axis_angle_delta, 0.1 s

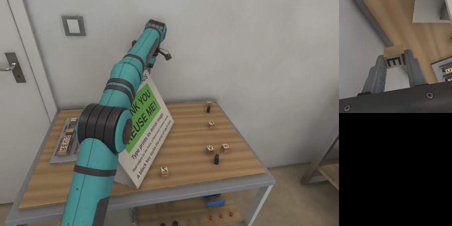R 992 -220 214, 5 18 -98, -99 17 -2, 29. Camera 47 -225 631, 82 -11 -56, -9 -99 5

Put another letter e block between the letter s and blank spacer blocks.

position: -3.4 7.7 1.1; rotation: 0.03 0.15 -0.99 13.7; gripper: 2.0
